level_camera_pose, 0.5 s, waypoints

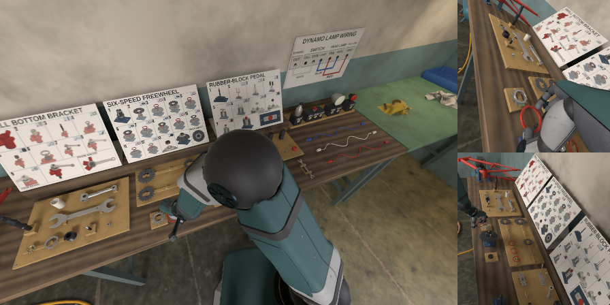R -220 713 267, -2 100 1, -84 -2 54, 25, tips 16 19 106, 16 74 108, 6 44 65. Base. Camera 796, 0 77 64, 100 0 0
R445678317498600501416498554025t500500500i500500500m500500500 B500500500

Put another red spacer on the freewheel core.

R455674332498600501426498567010t500503499i501496499
